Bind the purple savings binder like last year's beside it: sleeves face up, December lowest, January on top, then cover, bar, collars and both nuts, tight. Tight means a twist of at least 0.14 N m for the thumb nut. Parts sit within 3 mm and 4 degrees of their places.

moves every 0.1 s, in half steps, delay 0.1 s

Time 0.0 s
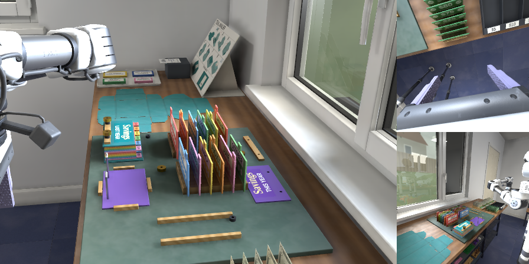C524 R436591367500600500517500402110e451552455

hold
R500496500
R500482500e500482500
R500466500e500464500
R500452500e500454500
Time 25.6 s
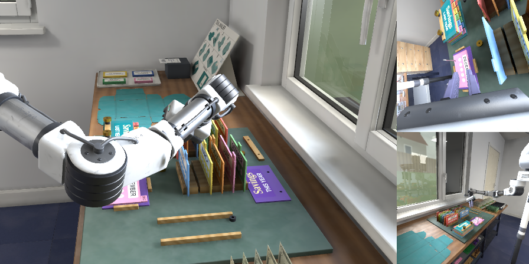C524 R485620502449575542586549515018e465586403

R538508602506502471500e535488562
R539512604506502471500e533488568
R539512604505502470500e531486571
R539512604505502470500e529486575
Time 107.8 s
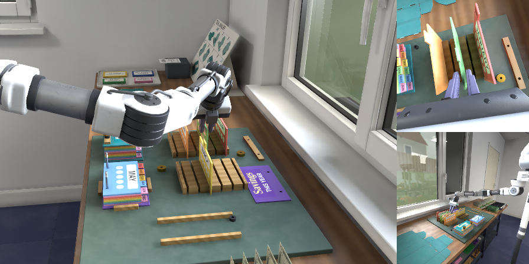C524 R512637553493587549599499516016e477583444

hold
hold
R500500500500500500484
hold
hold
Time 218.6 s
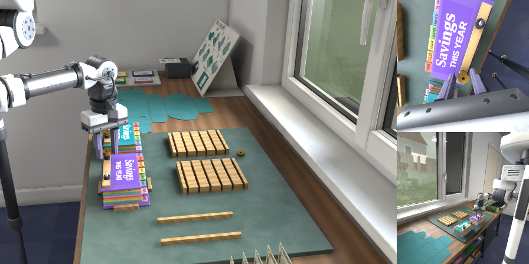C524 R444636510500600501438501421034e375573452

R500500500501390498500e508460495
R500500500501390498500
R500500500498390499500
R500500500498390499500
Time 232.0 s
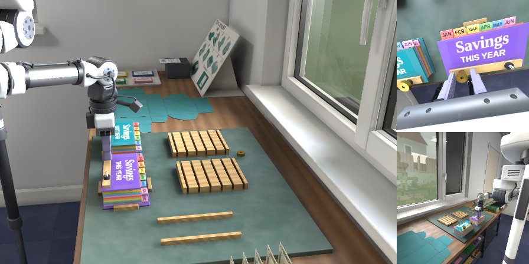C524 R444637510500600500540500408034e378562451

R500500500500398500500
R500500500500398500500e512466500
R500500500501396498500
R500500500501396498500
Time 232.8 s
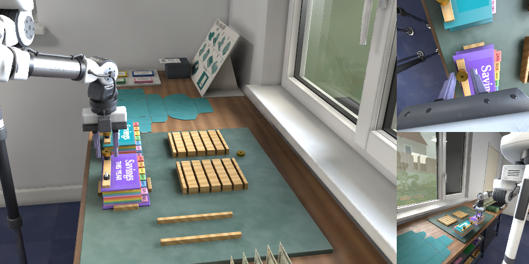C524 R444637510500600501593500538034e382549451

R500500500501398498500
R500500500501404498466
R500500500500440500500
hold
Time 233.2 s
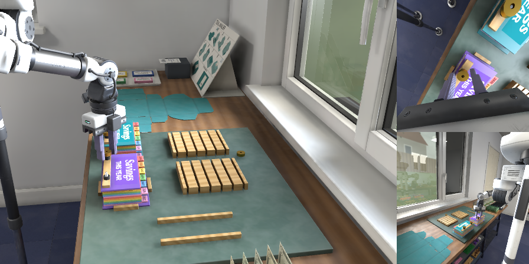C524 R444637510500600501545499589034e384545452

hold
hold
hold
hold
R500500500500546500500
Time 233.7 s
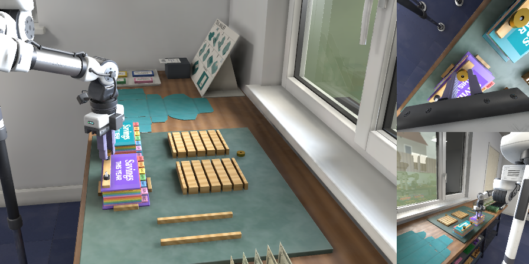C524 R444637510500600501542499591023e384545452

R500500500500592500500e492516498
R500500500500608500500
R500500500500610500500
R500500500500610500500
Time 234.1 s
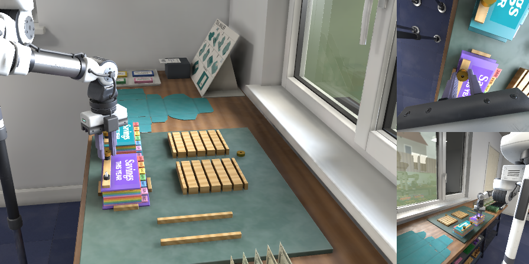C524 R444637510500600501588499547023e381550451

R502500501499610502500
R502500501499612502500e495526497
R503500499500612500500
R503500499500610500500
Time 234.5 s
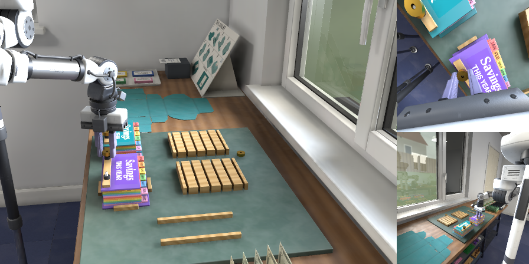C524 R444637510500600500594500465023e379556451

R503500499500610500500
R503502499500612500500e488534500
R506502499502612501500
R506502499503612499500
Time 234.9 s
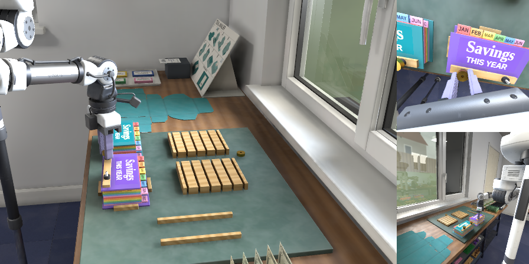C524 R444636510500600500537500407023e378564451

R504502498501612498500e488534504
R505500496500612500500
R505500496500612500500
R505502496500612500500
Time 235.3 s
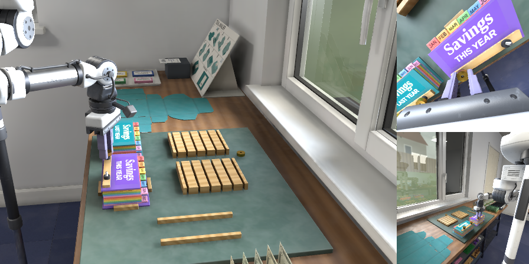C524 R444636511500600501456500410023e375572452

R506502494500610500500
R506500494500610500500e492536509
R504502493498612499500e491538511
R504502493497612501500e494540510
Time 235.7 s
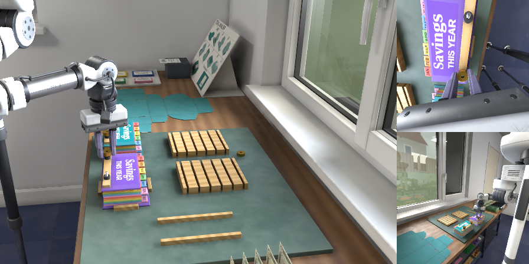C524 R444636511500600501404500472023e373581454

R504500493499606502500e495538511
R502500492499578502500e494532510
R501502494497544501511e497518505
R501502494497518501500
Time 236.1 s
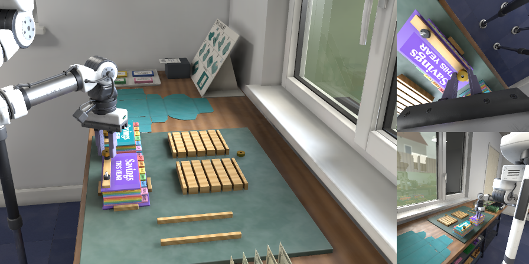C524 R444636511500600501407500537023e372588456

hold
R501500494500494500500
R499500497500482500500
R500500500500450500500
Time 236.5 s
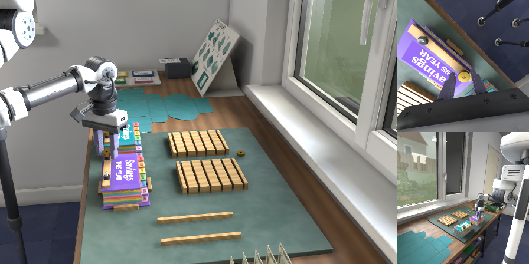C524 R444637510500600501408500539034e372587456

R500502500500416500500
R500502500498400499500e508456486
R499500502498396499500
R499498502500396500500
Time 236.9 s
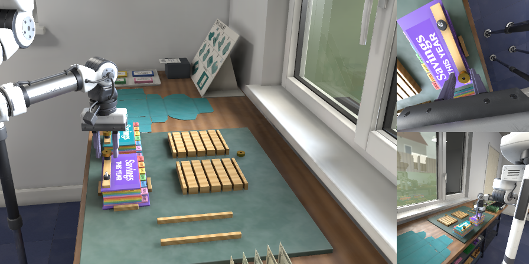C524 R444637510500600500403500477034e374579454

R500500500500398500500
R501500498500398500500e508458491
R500500500500398500500
R500500500500398500500
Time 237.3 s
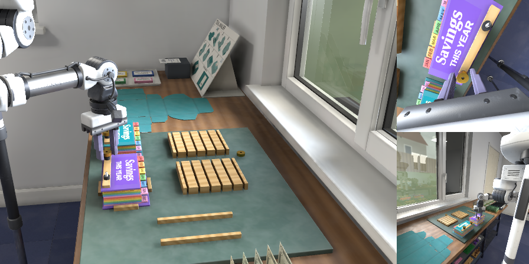C524 R444637510500600500446500416034e376571452

R500500500500398500500
R500500500500396500500e510460495
R499500502501396498500
R500500500500398500500
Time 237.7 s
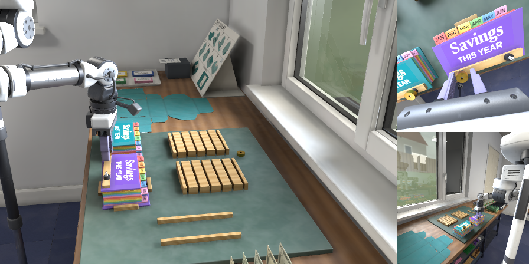C524 R444637510500600500521500402034e377563451

R500500500500398500500
R500500500500398500500
R500500500500398500500e508464498
R500500500500398500500
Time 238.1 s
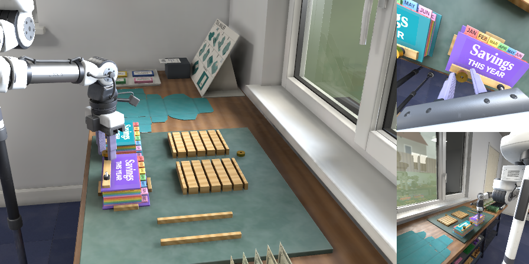C524 R444637510500600500583500445034e380556451

R502500501500398500500
R500500500501396498500
R500500500501396498500
R500500500500398500500e511470502
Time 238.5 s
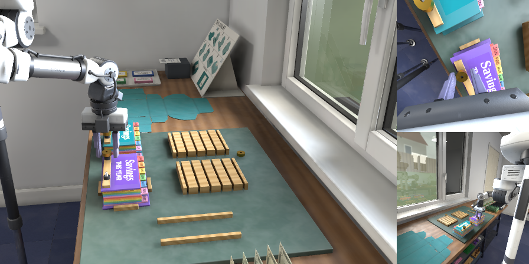C524 R444637510500600501598500520034e381551451

R500500500500398500500
R500500500500398500500
R500500500501404498466e510472504
R500500500501440498500
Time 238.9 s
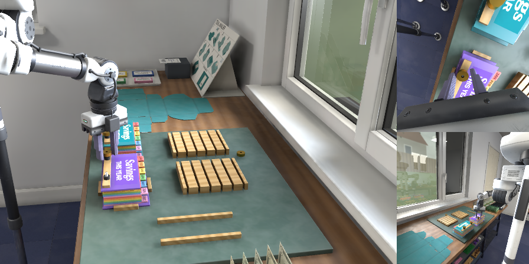C524 R444637510500600500557500582034e384545452

hold
hold
hold
hold
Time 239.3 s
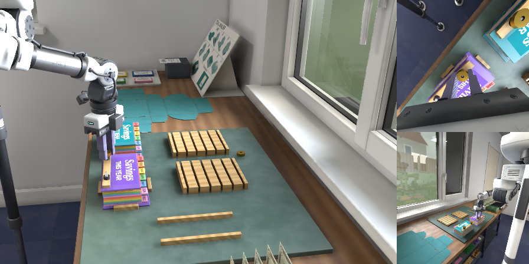C524 R444637510500600501542499591023e384544452

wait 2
R500500500500546500500
R500500500499592502500
R500500500499608502500
R500500500499610502500
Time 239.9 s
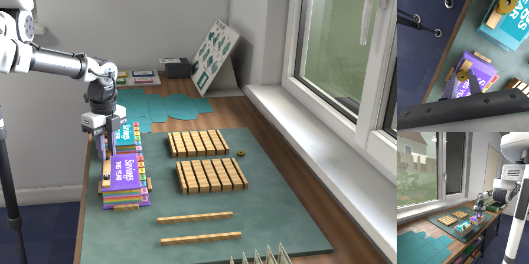C524 R444637510500600501577499564023e382548451

R500498500499610502500
R500500500500612500500e491526499
R502500501500612500500
R503500499502610501500
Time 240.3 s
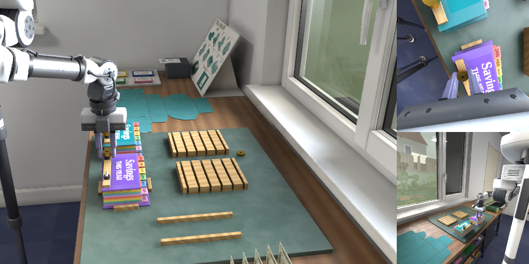C524 R444637510501600500599499486023e380555451

R503500499502610501500
R503500499500612500500
R503500499500612500500e492532502
R504500500500610500500
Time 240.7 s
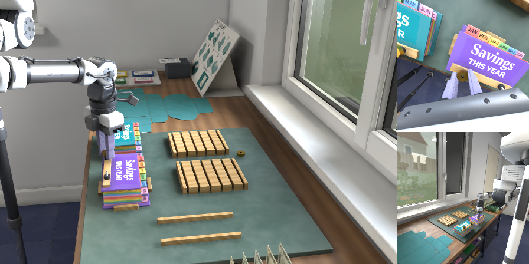C524 R444637510500600500556500417023e378562451

R504502498502610501500e493530503
R504502498501612498500
R505500496501612498500
R505500496500608500500
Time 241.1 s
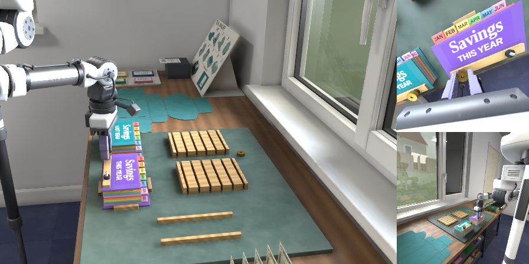C524 R443637511500600500476500403023e376570452

R505500496500592500500
R505502496498576499500
R506502494498568499500
R504500493500566500500e492518505
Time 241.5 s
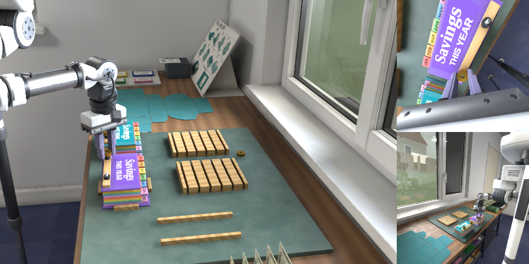C524 R444637511500600500422500438023e375577453

R504500493500564500500
R504502493498558499500
R503500495498538499500
hold
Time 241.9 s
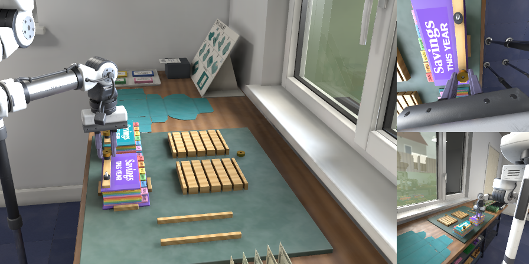C524 R444637510500600501403500476025e373580454

hold
R500500500500500500500
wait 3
R500498500500500500515
hold
hold
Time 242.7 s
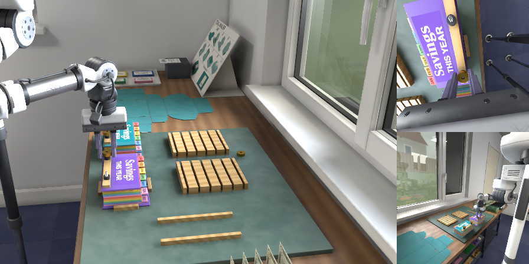C524 R444637510500600501402500478024e373581454

hold
hold
hold
R500500500
R503482499
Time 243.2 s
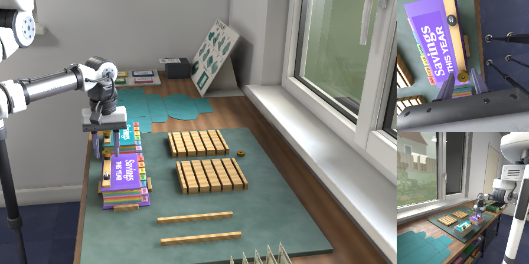C524 R444637510500600501402500478039e373580454

R504460500500496500500
R519458507500482500500
R538470514500464500500
R555486522500448500500
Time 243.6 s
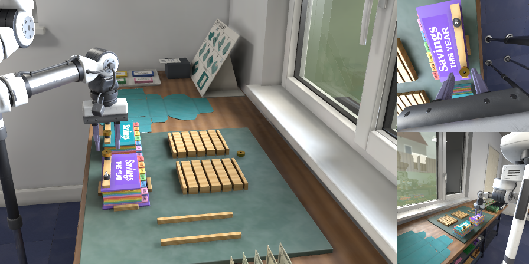C524 R447629511500600501405500469039e380577453

R568496528500436500503
R574500532500428500500e596478508
R580500535500422500504
R582498534501420498500
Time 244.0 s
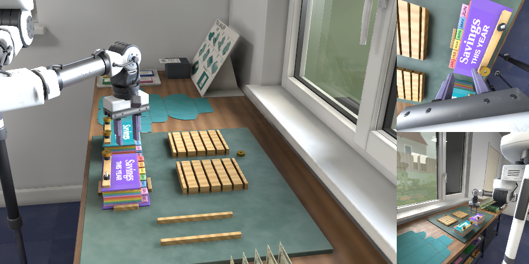C524 R462628517499600500431500427043e401573455

R582498534501420498500
R581500533501420498500
R581500533501420498500e579480532
R581500533501420498503
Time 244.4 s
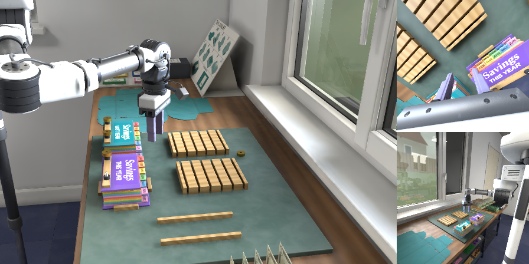C524 R480628525499600501485501401043e420570461

R582498534501420498500
R581500536501420498500
R582500534499420497500e570486550
R581500533499420497500e564482549
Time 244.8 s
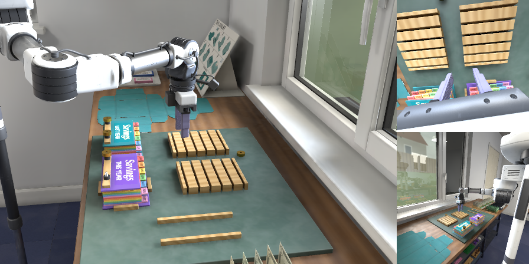C524 R498628532499600501544501410046e436568471

R581500533501420498500e564490556
R581500533500420500500e559492557
R582500534501420498500e559494564
R581500533501422498500e553496566
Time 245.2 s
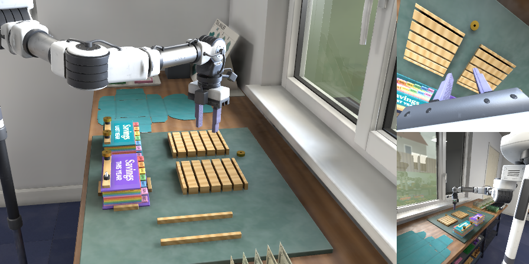C524 R516628540499600500588501452046e449566484

R577500531501424498500e547492564
R568502528501434498500
R558502524501444498500
R545514518499456497500
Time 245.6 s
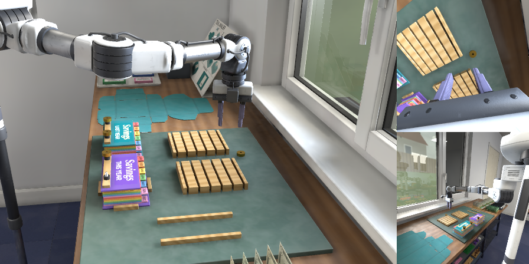C524 R532628546499600500600501503046e459565498

R534532514499466497500
R521546508501478498500
R511554505501488498500
R506556501e501522510
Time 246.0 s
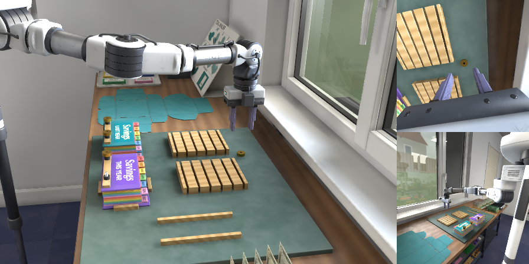C524 R539635549499600501597500525046e461570505

R502556501e501520510
R500550500500500500500
R500544500
R500526500
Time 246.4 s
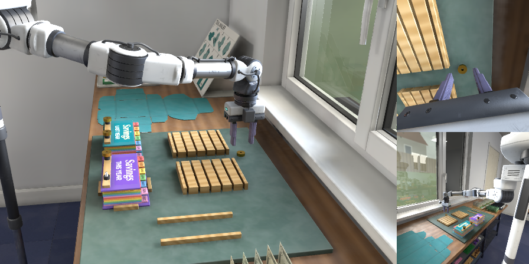C524 R539647549500600500596500527046e461574507

R500508500
hold
hold
hold
R498514499
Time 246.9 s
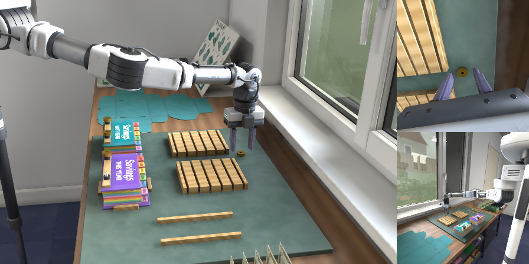C524 R539649549500600500596500527046e461575507

R497528498
R498530499
R500524500
R500514500
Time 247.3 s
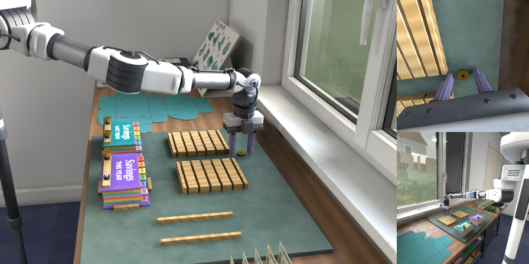C524 R539654549500600500596500527046e461578508

hold
hold
R498508499499500502460
R498508499499500502460
R500508500499500502460
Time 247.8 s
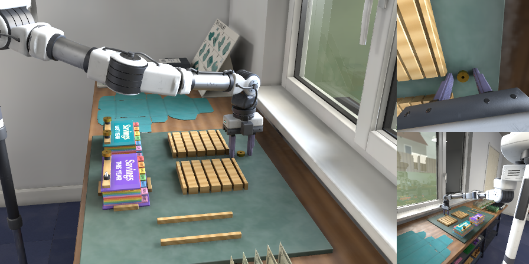C524 R539654549501600500596499527046e461578508

hold
R498508499499500502460
R498508499501500503474
hold
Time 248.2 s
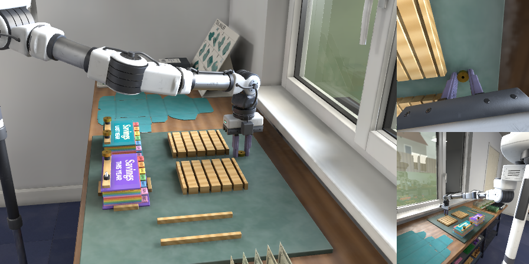C524 R539654549501600499596499527025e461578508

hold
hold
hold
R498484499
R498456499e500470488
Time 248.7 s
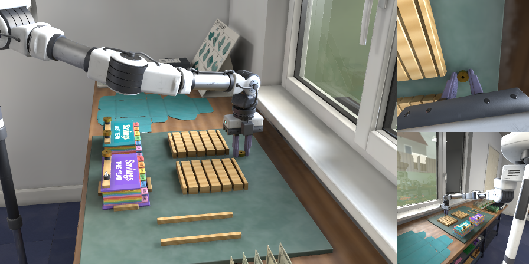C524 R539654549500600500596500527025e461578508

R501420498500500500500
R495400497500498500500
R479404485500490500500
R458420469500480500500e473458437
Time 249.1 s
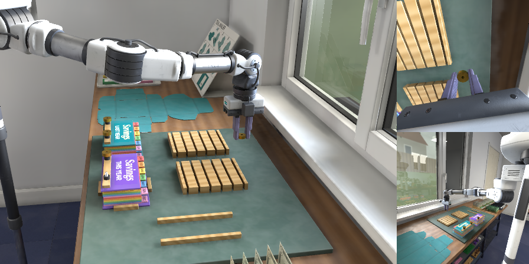C524 R537635548500600500595500530025e460568502

R435452453500472500500e459470421
R421480442500466500500e442488411
R416496439502462501500e436496414
R414500438501460503500e432500420
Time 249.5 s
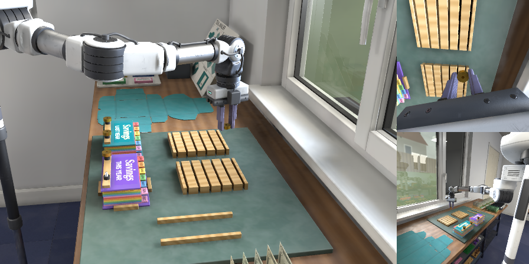C524 R521628536501600500585499552025e448564483

R413498439499462502500e429498428
R413500439500462500500e424498432
R414500438502462501500e421496437
R414500438501462503500e418496442
